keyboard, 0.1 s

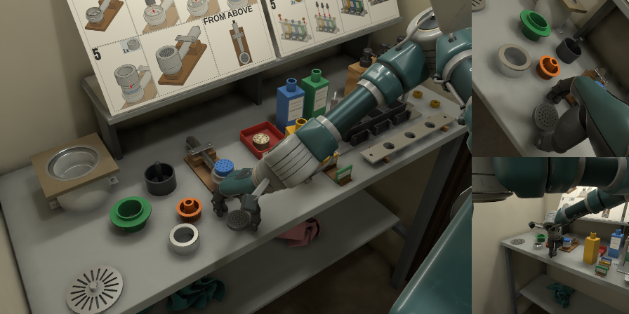R -17 666 576, -1 100 -1, -82 0 57, 64, tips 15 7 124, 24 86 125, 6 86 125, -10 40 66, -21 39 60. Camera 680, -2 66 76, 100 3 0

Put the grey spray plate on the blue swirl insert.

> x7 thumb 0 7 0 index 0 -7 0 middle 0 -6 0
